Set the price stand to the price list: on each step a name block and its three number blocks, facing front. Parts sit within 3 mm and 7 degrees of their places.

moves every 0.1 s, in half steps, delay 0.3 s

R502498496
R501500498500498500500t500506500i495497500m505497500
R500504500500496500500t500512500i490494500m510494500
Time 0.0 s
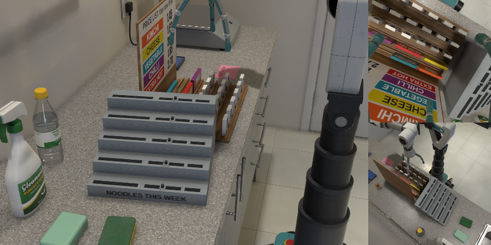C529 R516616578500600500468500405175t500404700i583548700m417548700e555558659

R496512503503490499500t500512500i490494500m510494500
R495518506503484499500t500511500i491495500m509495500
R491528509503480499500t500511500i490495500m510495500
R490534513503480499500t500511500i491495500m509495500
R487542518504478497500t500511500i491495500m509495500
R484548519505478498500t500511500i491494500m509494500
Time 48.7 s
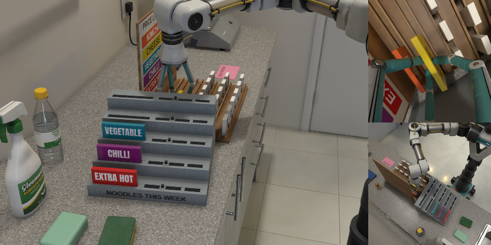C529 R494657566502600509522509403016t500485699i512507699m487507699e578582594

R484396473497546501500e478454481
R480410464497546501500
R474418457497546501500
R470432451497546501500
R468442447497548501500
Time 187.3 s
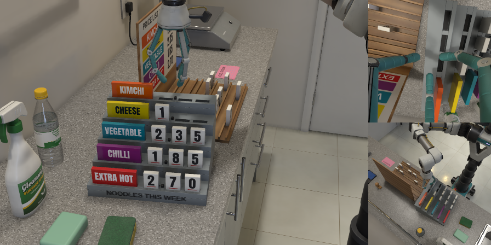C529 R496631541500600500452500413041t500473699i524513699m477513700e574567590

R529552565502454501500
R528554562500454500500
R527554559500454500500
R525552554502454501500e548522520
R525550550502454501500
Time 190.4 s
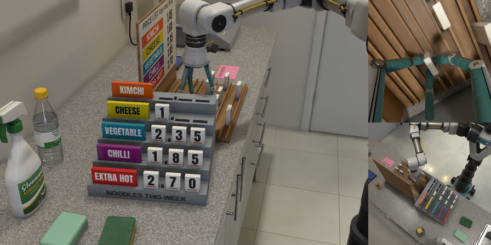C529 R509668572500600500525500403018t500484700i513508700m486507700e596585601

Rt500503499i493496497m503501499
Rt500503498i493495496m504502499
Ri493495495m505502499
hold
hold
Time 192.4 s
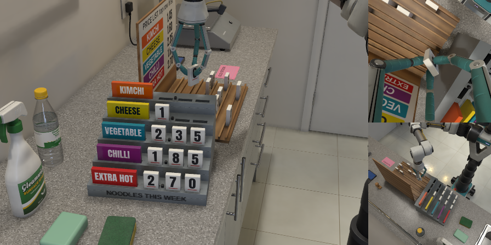C529 R507630556500600500468500405017t500485699i512507698m487509699e587569597

R487478414498546499500
R489486415500548500500
R488494417500548500500
R490500422499546502500
R490506429497546501500
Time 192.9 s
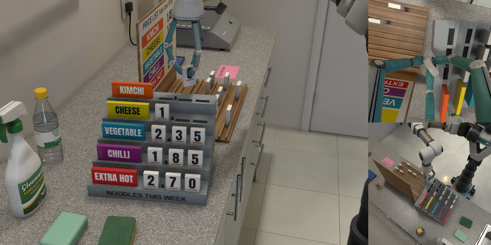C529 R503625538500600500437500422017t500485699i512507698m487509699e577563591

R492512437498546499500
R493518444500544500500
R493532450500540500500e475498482
R494544457499534502500
R497548470499522502500
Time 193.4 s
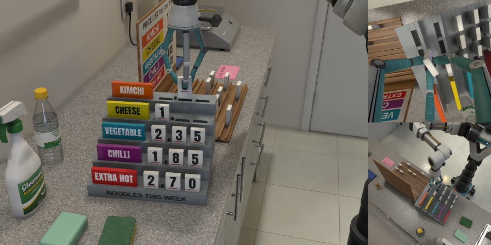C529 R501626523500600500414500448017t500485699i512507698m487509699e568560584

R500540482
R502526492
hold
hold
hold
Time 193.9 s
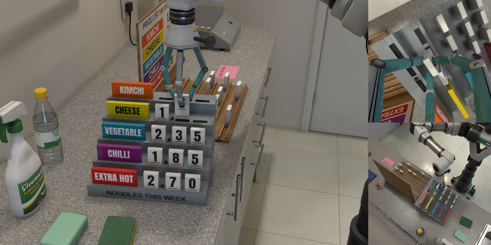C529 R500636517500600500407500462017t500485699i512507698m487509699e565562582

R502502496503502499500
R502506496507502499500
R502510496
R502508496
R502506496
R502506496
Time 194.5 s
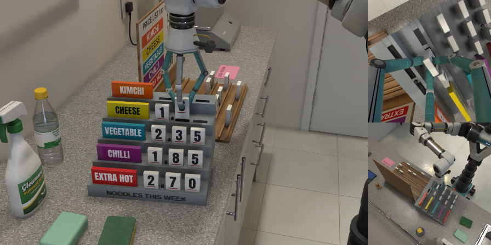C529 R500637517500600502407501463017t500485699i512507698m487509699e563562582

R502508496
R502508496
R502512496
R501514498
R501514498
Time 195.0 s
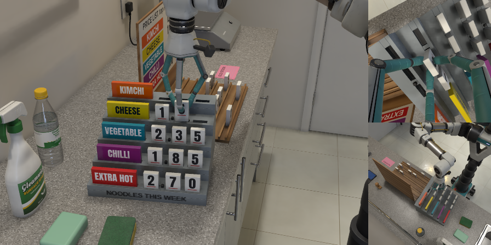C529 R500639517500600503407501463017t500485699i512507698m487509699e563563581

R501510498
hold
hold
hold
hold
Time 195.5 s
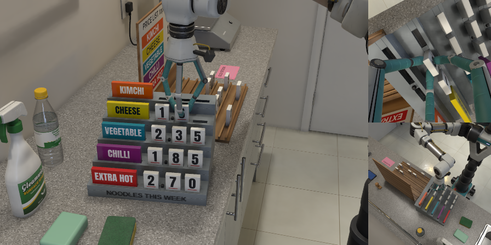C529 R500642517500600503407501463017t500485699i512507698m487508699e563565582

hold
R504500497
hold
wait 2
Rt500489500i511506500m489506500
Ri510506499m490506499
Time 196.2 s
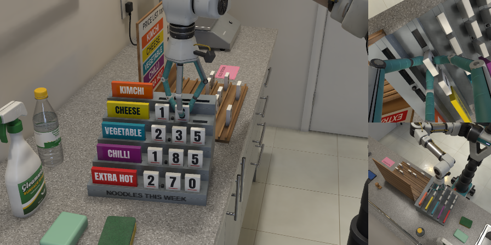C529 R500642517500600503407501463017t500485699i512507698m487508699e563565582

Rt500489500i510506499m490506499
Ri506504501m495502500
Rt500499501i502501502m499500501
Rt500501501i500500502m501499501
hold
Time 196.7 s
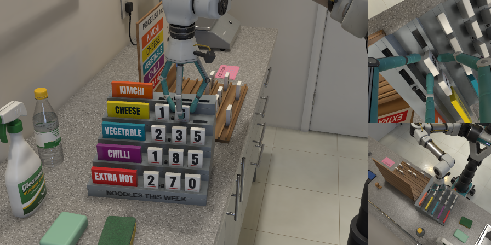C529 R500642517500600503407501463041t500473699i522513697m477515698e563565582

hold
hold
R501478498
R503456499500498500500
R506438505500488500500
R514434513500476500500
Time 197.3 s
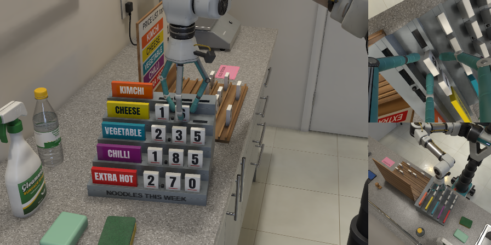C529 R500642517500600503407501463041t500473699i523513699m477514699e563565582

R520446523501464498500e530480516
R526460530501458498500
R531474537501456498500
R535484543500456500500
R540492550500456500500
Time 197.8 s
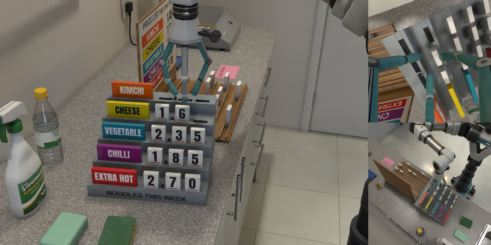C529 R503630521500600503415501447041t500473699i523513699m477514699e568560584

R544500556500454500500
R547508560499454497500
R548514563499454497500
R550522563501454498500
R551528566500454500500e581532539
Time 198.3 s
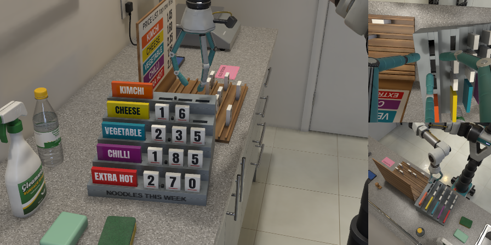C529 R511629533499600502438501421041t500473699i523513699m477514699e580564592

R551532564500454500500
R550536563501454498500
R547540560501454498500
R545544559501454498500
R541546553500454500500
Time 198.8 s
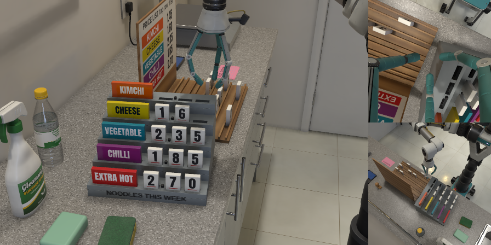C529 R523636549499600501472501404041t500473699i523513699m477514699e596571600

R539546547500454500500
R534546540500454500500
R529550536501456498500
R525558532500460500500
R523564526500466500500
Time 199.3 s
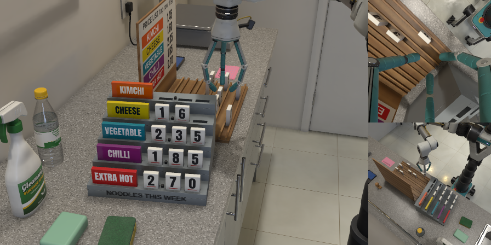C529 R530646559499600500503500400041t500473699i523513699m477514699e610578604

R516558517
R510546507
hold
R501510498
hold
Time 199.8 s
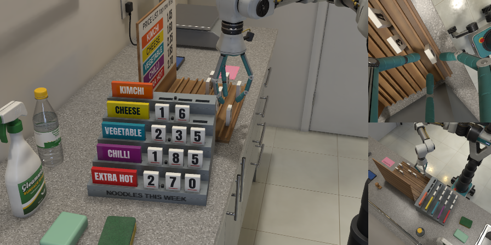C529 R535659565500600500525500403041t500473699i523513699m477514699e617583605

hold
hold
R502518496
R502536496
R502544496e502506501
R502538496
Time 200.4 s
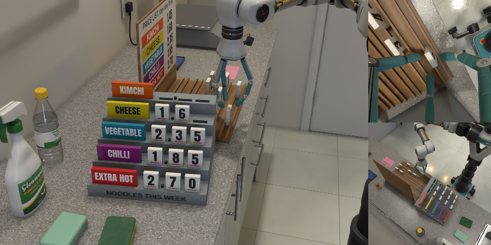C529 R534661565500600500525500403041t500473699i523513699m477514699e617584605

R501522498
R502510496
hold
hold
hold
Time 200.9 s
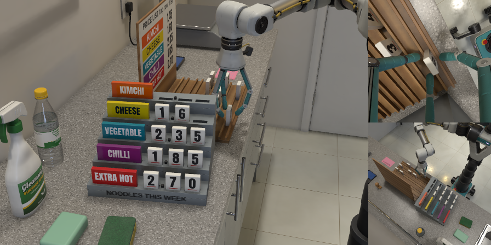C529 R535668565500600500525500403041t500473699i523513699m477514699e616585605

hold
Rt500511500i490494500m510494500
Ri489494500
Ri490495500
hold
Rt500501500i497498500
Rt500502500i496497499
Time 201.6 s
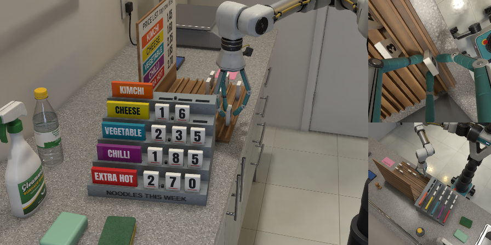C529 R535668565500600500525500403020t500483699i514508700m486509699e616585605

Ri495496499m502499501
Rt500503500i494496498m503498501
Ri493496498
Rt500503499i493496497m504499500
Rt500503498m504500498
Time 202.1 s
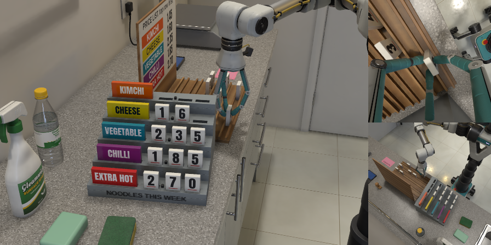C529 R535668565500600500525500403018t500484700i512507700m486508700e616585605

Ri493495496m504501497
hold
hold
R502476496
R502452496500502500500
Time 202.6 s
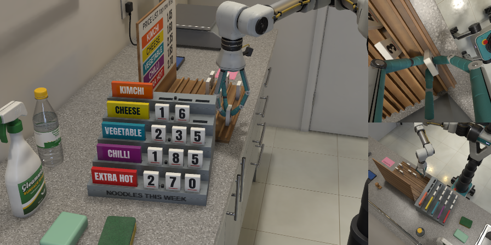C529 R535668565500600500525500403016t500485699i512507699m487507699e616585605

R500420496500510500500
R498400490500518500500
R494394484500528500500
R491398476501538498500
R489408468501544498500e471468495
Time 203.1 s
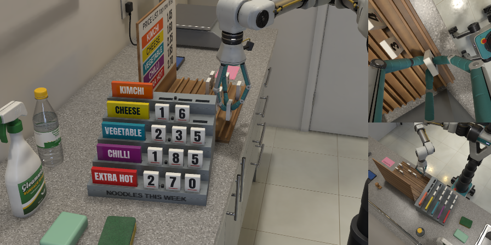C529 R534660565500600500521500402016t500485699i512507699m487507699e617582605

R484416459500546500500e468462494
R481424451500546500500e458466491
R477430445500546500500e454464489
R474440439498546499500
R470446433498548499500
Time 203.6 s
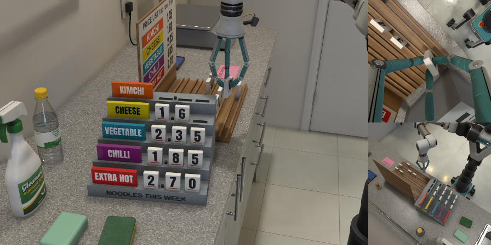C529 R532639559499600500492500400016t500485699i512507699m487507699e610575604

R468456427500548500500
R468462423500546500500
R466472422500546500500
R466478422498546499500
R468486423497546501500
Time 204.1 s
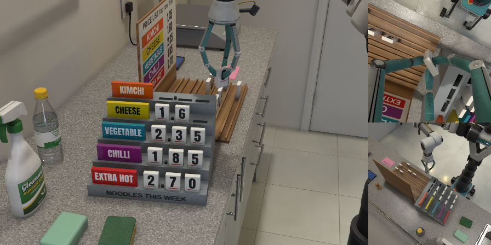C529 R525628546500600500458500409016t500485699i512507699m487507699e596567599

R469492425499546502500e446472470
R471498431499546502500
R473504436500548500500
R476512442498546499500
R478520448500546500500
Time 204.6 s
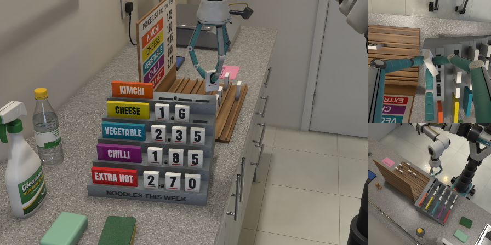C529 R518625530500600500429500429016t500485699i512507699m487507699e581560592

R482534454499540502500
R486546460499534502500
R490548473499522502500
R496540485
R499524493
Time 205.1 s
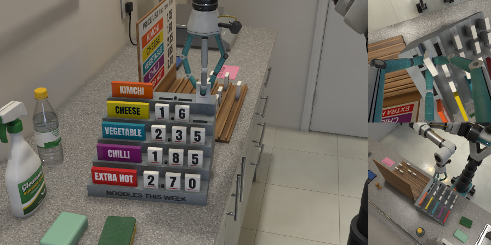C529 R512629518500600500410500456016t500485699i512507699m487507699e572560587

hold
hold
hold
hold
R504504497501498498500
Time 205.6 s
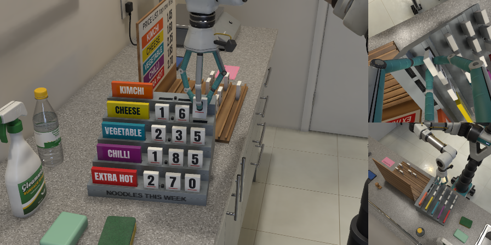C529 R511636516499600500407499463016t500485699i512507699m487507699e570562586

R504512495499496497500
R503514495e500504500
R502512496
R502508496500498500500
R502508496
R502512496
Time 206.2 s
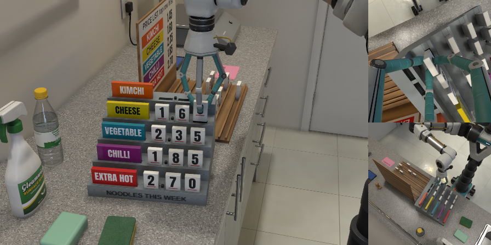C529 R512638516501600499408500461016t500485699i512507699m487507699e570563586

R502514496
R502514496
R501510498
R501506498
hold
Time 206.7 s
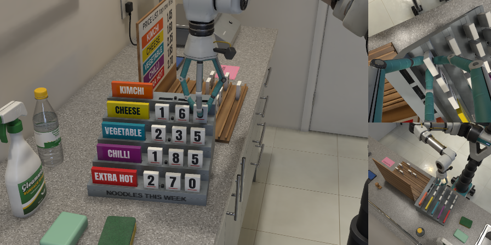C529 R512641515501600499408500461016t500485699i512507699m487507699e569564586

hold
Rt500488500i511506500m489506500
Rt500490499i509505499m490506499
Rt500490499i509505498m490506499
Rt500495500i508504500m495503500
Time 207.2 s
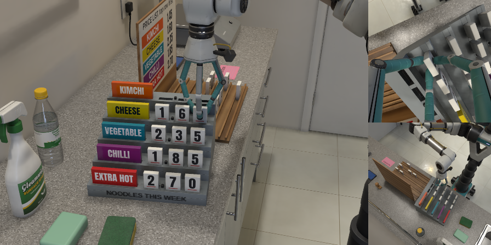C529 R512642516501600499408500461028t500479699i516509698m482510699e569565586

Rt500498501i504502501m499501501
Ri501501502
Rt500501501m502499501
hold
hold
